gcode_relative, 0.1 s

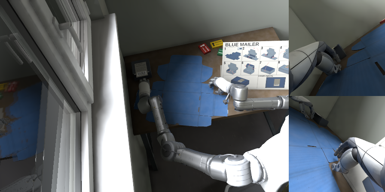R 677 -4 823, 37 8 -93, 90 20 38, 30, tips 15 30 133, 25 76 135, 6 76 135, -11 77 131. L 900 357 820, 59 -18 -79, -75 24 -61, 7, tips 17 -41 132, 24 -63 134, 7 -66 134, -11 -68 131. Base. Camera -218 576 2373, 56 -9 -82, -37 -92 -15

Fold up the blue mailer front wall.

T1 G91 G1 X-8.7 Y2.7 Z0.1 A0.0 B0.0 C0.0 S35.8
T1 M100 (thumb) -0.5 -1.8 0.9
T2 G91 G1 X-8.6 Y2.6 Z0.0 A0.0 B0.0 C0.0 S14.7
T2 M100 (thumb) -0.5 4.6 1.9
T2 M100 (index) 0.4 -2.2 1.1
T2 M100 (middle) -0.1 -1.1 1.0
